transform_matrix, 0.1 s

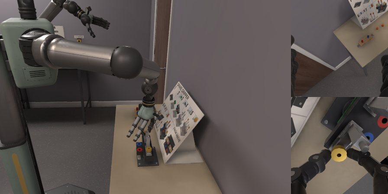R 475 -323 107, -4 -1 -100, -94 -33 4, 22, tips 0 -21 145, 23 102 130, 0 18 146, -23 100 132. L 449 309 528, 61 -56 -56, -79 -48 -38, 126, tips 0 76 145, 23 -74 147, 0 -74 147, -23 -74 147. Camera 77 -1025 657, 44 80 -41, 88 -47 3
right matrix: 0.330 -0.943 -0.039 0.475 -0.944 -0.330 -0.006 -0.323 -0.007 0.039 -0.999 0.107; gripper: 0.022; thumb: 0.000 -0.021 0.145; index: 0.023 0.102 0.130; middle: 0.000 0.018 0.146; ring: -0.023 0.100 0.132
left matrix: 0.063 -0.790 0.610 0.449 -0.677 -0.483 -0.555 0.309 0.734 -0.378 -0.565 0.528; gripper: 0.126; thumb: 0.000 0.076 0.145; index: 0.023 -0.074 0.147; middle: 0.000 -0.074 0.147; ring: -0.023 -0.074 0.147

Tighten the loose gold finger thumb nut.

right matrix: -0.141 -0.989 -0.030 0.475 -0.990 0.141 0.016 -0.323 -0.012 0.032 -0.999 0.106; gripper: 0.004; thumb: 0.000 -0.008 0.140; index: 0.023 0.095 0.135; middle: 0.000 -0.001 0.139; ring: -0.023 0.094 0.137
left matrix: 0.063 -0.790 0.610 0.449 -0.676 -0.484 -0.556 0.308 0.734 -0.378 -0.565 0.527
